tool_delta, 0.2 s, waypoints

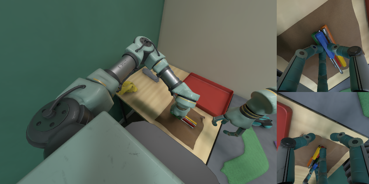R 433 484 169, 0 100 0, -75 0 -66, 40, tips 0 -28 147, 24 14 147, -24 14 146. L 245 538 271, 20 96 19, 67 -28 69, 6, tips 0 20 145, 6 -4 146, -5 -4 146. Base. Camera 589, 0 77 64, 100 0 0

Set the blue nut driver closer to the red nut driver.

R500500500500500500501t500500500i500500500m499501501 L499501507500498498502t500488495i483510487m518512487 B500500500
